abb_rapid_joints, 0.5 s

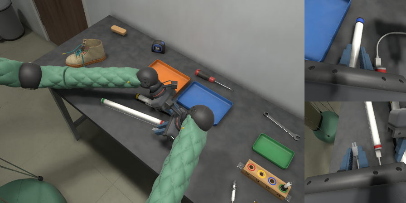R joints 30 55 -29 93 -80 97 -89, 700 -429 88, -25 60 -76, 92 38 0, 15. L joints 47 -9 -54 63 -129 57 -27, 836 -405 29, 18 -69 -70, -97 -25 0, 21. Torso joints 729. Camera 343 -743 896, 43 42 -80, 71 -71 0
T_ROB_R: MoveAbsJ [30.0,55.2,-28.8,93.1,-79.5,97.5,-88.8], vmax, fine, tool0;
T_ROB_R: g_MoveTo 14.9;
T_ROB_L: MoveAbsJ [47.2,-9.1,-54.0,63.3,-128.7,57.3,-27.1], vmax, fine, tool0;
T_ROB_L: g_MoveTo 21.4;
Set_torso [728.9];

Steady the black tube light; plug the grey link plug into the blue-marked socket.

T_ROB_R: MoveAbsJ [41.5,47.6,-31.8,77.6,-83.4,100.1,-88.7], vmax, fine, tool0;
T_ROB_R: g_MoveTo 0.0;
T_ROB_L: MoveAbsJ [43.8,-1.2,-53.6,75.0,-128.1,60.6,-25.2], vmax, fine, tool0;
T_ROB_L: g_MoveTo 0.4;
Set_torso [727.5];
